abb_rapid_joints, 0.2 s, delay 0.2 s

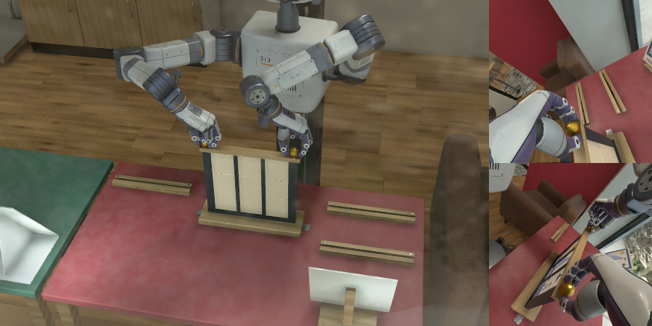R joints 100 38 -80 86 125 -82 -49, 523 -94 295, 0 0 -100, -19 98 0, 23, tips 15 29 124, 24 68 125, 6 65 126, -10 40 66, -22 39 60. L joints 137 14 -131 91 128 -107 164, 483 163 296, 0 0 -100, 38 -92 0, 22, tips 15 -28 125, 24 -65 125, 7 -66 126, -10 -40 66, -21 -39 60. Torso joints 645. Base. Camera 1815 577 1419, -71 -30 -64, -36 93 -4
T_ROB_R: MoveAbsJ [99.9,37.7,-79.9,86.3,125.2,-81.9,-48.7], vmax, fine, tool0;
T_ROB_R: g_MoveTo 22.6;
T_ROB_R: Set_thumb [14.7,29.0,124.3];
T_ROB_R: Set_index [23.9,68.3,125.4];
T_ROB_R: Set_middle [6.0,64.9,125.5];
T_ROB_R: Set_ring [-9.8,40.2,66.1];
T_ROB_R: Set_little [-21.6,39.0,59.5];
T_ROB_L: MoveAbsJ [137.4,13.6,-131.2,91.1,128.3,-106.6,163.9], vmax, fine, tool0;
T_ROB_L: g_MoveTo 22.3;
T_ROB_L: Set_thumb [14.9,-28.2,124.7];
T_ROB_L: Set_index [24.2,-65.0,125.2];
T_ROB_L: Set_middle [6.6,-66.1,126.2];
T_ROB_L: Set_ring [-9.8,-39.9,65.9];
T_ROB_L: Set_little [-21.5,-39.0,59.6];
Set_torso [644.7];
Set_base [0.0,0.0,0.0];

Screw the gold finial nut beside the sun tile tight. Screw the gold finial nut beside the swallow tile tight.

T_ROB_R: MoveAbsJ [103.1,42.4,-83.2,94.9,118.4,-71.5,-28.4], vmax, fine, tool0;
T_ROB_R: g_MoveTo 4.5;
T_ROB_R: Set_thumb [15.7,38.2,121.4];
T_ROB_R: Set_index [22.7,63.2,124.4];
T_ROB_R: Set_middle [6.0,59.8,123.5];
T_ROB_R: Set_ring [-9.7,40.3,63.3];
T_ROB_R: Set_little [-20.5,39.1,56.6];
T_ROB_L: MoveAbsJ [139.2,16.1,-128.2,98.5,119.0,-102.7,151.9], vmax, fine, tool0;
T_ROB_L: g_MoveTo 5.2;
T_ROB_L: Set_thumb [15.8,-40.7,121.0];
T_ROB_L: Set_index [23.5,-60.4,123.6];
T_ROB_L: Set_middle [5.6,-58.5,123.3];
T_ROB_L: Set_ring [-9.8,-40.9,63.9];
T_ROB_L: Set_little [-21.5,-39.0,57.6];
Set_torso [643.5];
Set_base [0.1,-0.2,0.0];
